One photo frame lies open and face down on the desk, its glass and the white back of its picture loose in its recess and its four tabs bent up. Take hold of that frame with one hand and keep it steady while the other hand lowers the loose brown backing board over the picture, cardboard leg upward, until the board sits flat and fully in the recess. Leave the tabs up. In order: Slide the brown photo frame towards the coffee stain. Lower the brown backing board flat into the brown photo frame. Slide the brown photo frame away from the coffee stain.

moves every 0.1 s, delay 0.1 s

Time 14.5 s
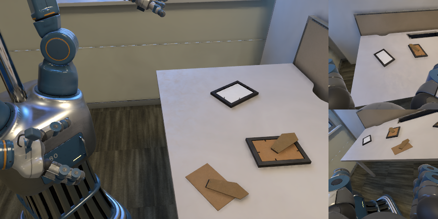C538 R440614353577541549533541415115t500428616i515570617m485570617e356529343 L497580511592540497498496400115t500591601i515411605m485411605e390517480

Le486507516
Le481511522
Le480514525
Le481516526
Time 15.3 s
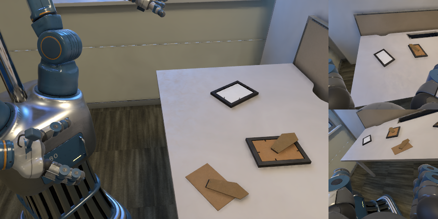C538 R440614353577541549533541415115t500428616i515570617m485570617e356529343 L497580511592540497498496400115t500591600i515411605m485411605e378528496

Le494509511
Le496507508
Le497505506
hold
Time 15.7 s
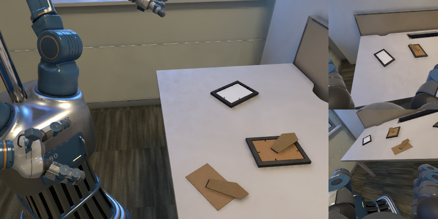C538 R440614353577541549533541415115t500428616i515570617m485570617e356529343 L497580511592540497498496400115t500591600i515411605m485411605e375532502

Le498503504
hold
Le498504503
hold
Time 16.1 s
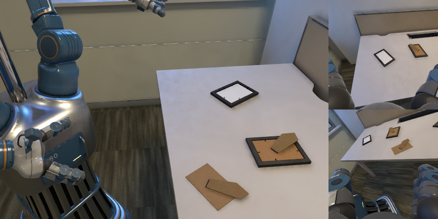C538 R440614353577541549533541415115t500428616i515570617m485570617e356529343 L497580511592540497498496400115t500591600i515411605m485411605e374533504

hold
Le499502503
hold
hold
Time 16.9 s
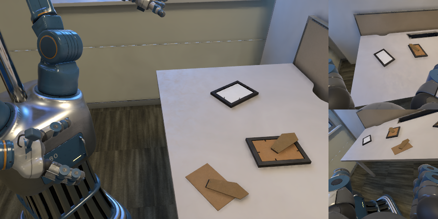C538 R440614353577541549533541415115t500428616i515570617m485570617e356529343 L497580511591540497498496400115t500591600i515411605m485411605e374535505

hold
Le499502503
L502502500t500496504i500503502m500503502
L506506499t500498502i500499499m500499499
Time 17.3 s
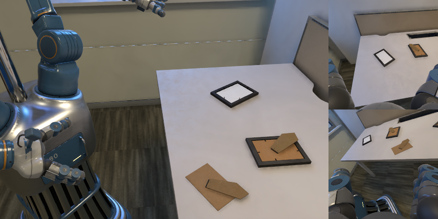C538 R440614353577541549533541415115t500428616i515570617m485570617e356529343 L497580511592540497498496400115t500591600i515411605m485411605e373536506

L514513496500499501500
L524521493500497502500i500496496m500496496
L533529491500494504500t500498502i500499498m500499498
L540535490500492505500i500501501m500501501e573473484
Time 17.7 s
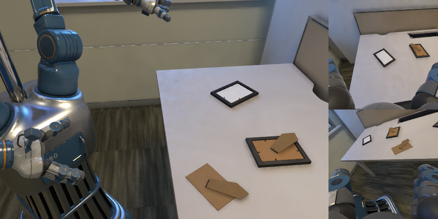C538 R440614353577541549533541415115t500428616i515570617m485570617e356529343 L503586509591541499500496400115t500589603i515412606m485412606e382533508

L543538489501490506500t500499501i500499498m500499498e584473470
L543539488501489507500t500499501
L540537490501488507500i500496496m500496496
L538531491501489505500t500497502i500498498m500498498e581495431
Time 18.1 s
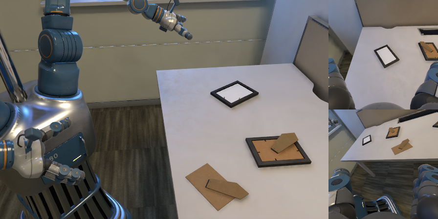C538 R440614353577541549533541415115t500428616i515570617m485570617e356529343 L521602504586550511514497401115t500588604i515413607m485413607e416523497

L536529491501490505500t500499500i500497497m500497497
L538535491501490506500i500497497m500497497
L542539491501489506500t500499502i500499499m500499499
L542543491501488506500t500496504i500501501m500501501
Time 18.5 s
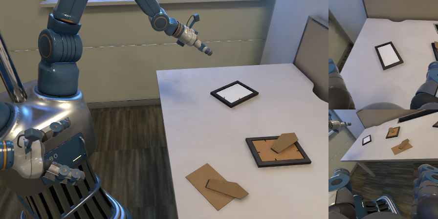C538 R440614353577541549533541415115t500428616i515570617m485570617e356529343 L537616500579556524529500404115t500586605i515412606m485412606e448526469

L541543492501487506500t500494505i500503502m500503502
L539545494501488506500t500502498i500498498m500498498
L536547497502489505500i500501500m500501500
L533550501501492504500
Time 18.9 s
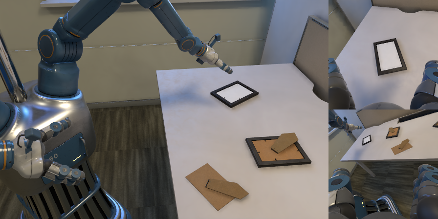C538 R440614353577541549533541415115t500428616i515570617m485570617e356529343 L555634497568562538545505411115t500583608i515414608m485414608e471546448

L530551503500495502500
L524549507
L518545508
L512533507
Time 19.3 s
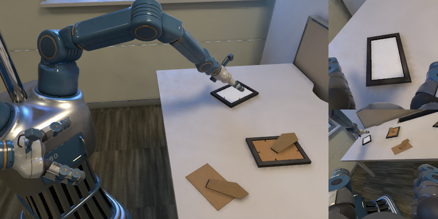C538 R440614353577541549533541415115t500428616i515570617m485570617e356529343 L568656498562564544552508415115t500587605i515416609m485416609e484571442

L507521505
L503510503
hold
L500500501
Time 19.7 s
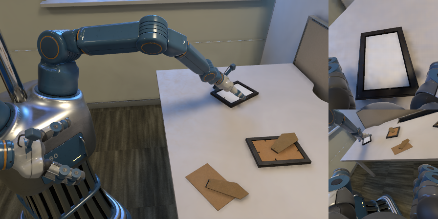C538 R440614353577541549533541415115t500428616i515570617m485570617e356529343 L572666500562564544552508415115t500587604i515416610m485416610e487582445

hold
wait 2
L500501500
L500503501
L501507502501499500500
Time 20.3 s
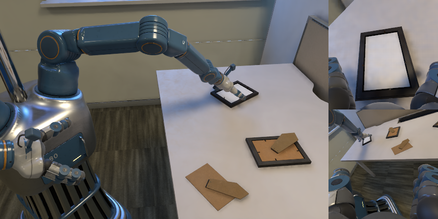C538 R440614353577541549533541415115t500428616i515570617m485570617e356529343 L572667500563564544552508415115t500587604i515416609m485416609e487582445

L501510503
L501513502501499501500
L501514503
L501514502
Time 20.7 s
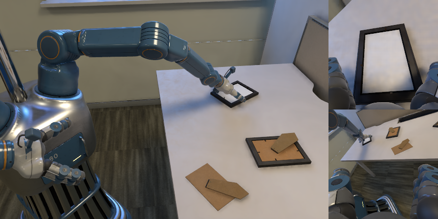C538 R440614353577541549533541415115t500428616i515570617m485570617e356529343 L573671501562564546553509416115t500587604i515416609m485416609e488588445

L501511501
L500508501
L500504501
hold
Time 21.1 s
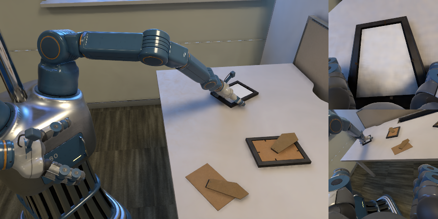C538 R440614353577541549533541415115t500428616i515570617m485570617e356529343 L573676502561564546553509416115t500587604i515416609m485416609e488593445

L499501500
Lt500499501i500495495m500495495
Lt500498502i500496496m500496496
L500500500
Lt500498502
Lt500498502
Lt500498502m500498498
Li500498498
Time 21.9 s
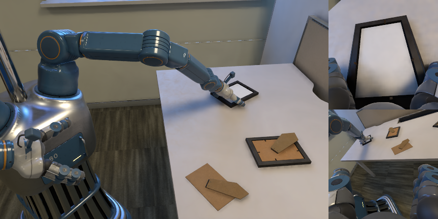C538 R440614353577541549533541415115t500428616i515570617m485570617e356529343 L573676501561564546553509416115t500586605i515414608m485414608e488593445

Lt500498502
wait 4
Li500498498m500499498
hold
hold
hold
L499502500
L498502499
L496502497
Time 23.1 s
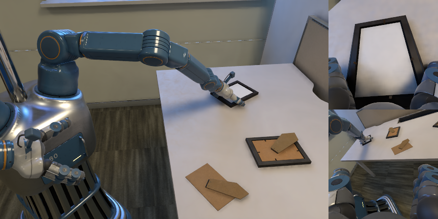C538 R440614353577541549533541415115t500428616i515570617m485570617e356529343 L573676501562564546553509416115t500585606i515416609m485415608e488593445

L493502493
L490502489501501500500t500498501
L486502485501502500500
L482502481500503501500
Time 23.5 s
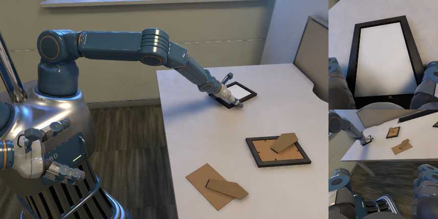C538 R440614353577541549533541415115t500428616i515570617m485570617e356529343 L570676498562564546553509416115t500584607i515416609m485415608e488591442

L479502478500504501500t500499501e494485484
L477501476500505500500m499499499e493485482
L476501474500505500500
L476501474500505500500
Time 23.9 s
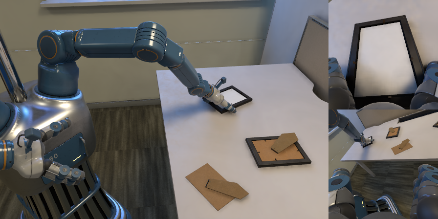C538 R440614353577541549533541415115t500428616i515570617m485570617e356529343 L561676489565564541547509412115t500584607i515416609m486415608e485584436

L476502475500505501500
L476502475500505501500
L477501474500505500500
L477501475501504500500
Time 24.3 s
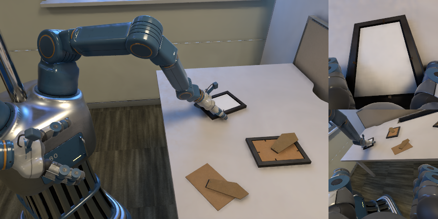C538 R440614353577541549533541415115t500428616i515570617m485570617e356529343 L551676478567564537541509409115t500584607i515416609m486414608e482578431

L478502477501504500500e491496482
L481502480500504500500e491497483
L485502483e492498485
L488501486m498500500
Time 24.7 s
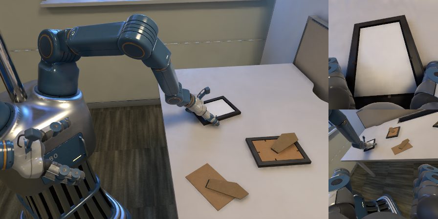C538 R440614353577541549533541415115t500428616i515570617m485570617e356529343 L542676469569564533536509407115t500584607i515416609m486414608e478575424

L491501491
L494502494500501500500
Li500498498
hold
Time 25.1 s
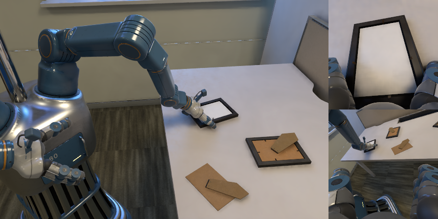C538 R440614353577541549533541415115t500428616i515570617m485570617e356529343 L539676466570564532535509407115t500584607i515416609m485414608e476574420

hold
L500499499i500498498m499500500
L500497499t500501500i500499499m500499500
L500493499t500501499
L500487499500500500500t500502498
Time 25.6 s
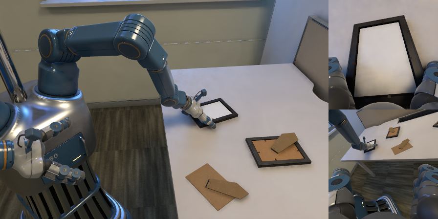C538 R440614353577541549533541415115t500428616i515570617m485570617e356529343 L539676466569564532535509407115t500584607i515417610m485414608e476573420

L500477496500501502500t500507493i500495496m500497498
L499471491500501504500i500493494m500496496
L499473481500502507500i500493493m500496496
L499481474500504509500
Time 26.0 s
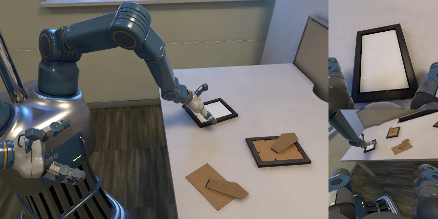C538 R440614353577541549533541415115t500428616i515570617m485570617e356529343 L539667464568566532534510406115t500589603i515415608m485412606e473564421

L500488477500503508500i500496496m500497497
L500494485500502505500
L500498493
L500499498
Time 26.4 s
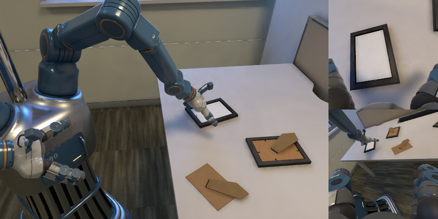C538 R440614353577541549533541415115t500428616i515570617m485570617e356529343 L538661454562573529528514405115t500591601i515411605m485411605e467557418

hold
Lm500498498
hold
Lt500498502i500501501m500501501
Lt500492508i500508507m500508507
Lt500486512i500514511m500515512
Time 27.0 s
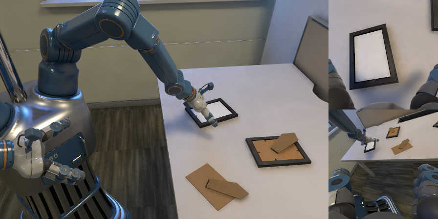C538 R440614353577541549533541415115t500428616i515570617m485570617e356529343 L538661454562573529528514405115t500590601i515411605m485410604e467557417

Lt500484513i500516511m500517512
Lt500487509i500513508m500514508
Li500509505m500509505
hold
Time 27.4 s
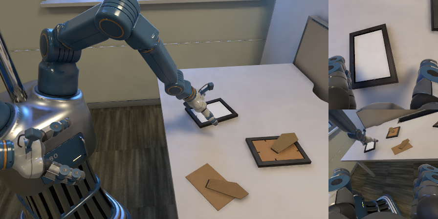C538 R440614353577541549533541415115t500428616i515570617m485570617e356529343 L538661454562573529528514405115t500575614i515426616m485427616e467557417

hold
Rt500501500i500497500m500497500 L500500494t500497501i500504500m500504500
Rt500508500i500492500m500492500 L499499486499500501500t500490501i500509500m500509500
Rt500512500i500488500m500488500 L499498475499502505500t500487501i500511500m500511500
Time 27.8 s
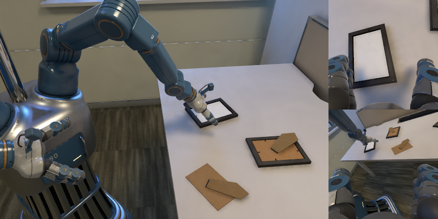C538 R440614353577541549533541415115t500429616i515569618m485569618e356529343 L538661452562574528528513405115t500571616i515431618m485431618e466558417

Rt500511499i500489499m500489499 L499497464499504510500t500489500i500510500m500511500
Rt500510499i500490499m500490499 L499497454499506514500t500490499i500510499m500511499
Rt500511500i500489500m500489500 L498497449498509518500t500490499i500510499m500511499
Rt500512500i500488500m500488500 L498496447497510520500t500489499i500511499m500511499
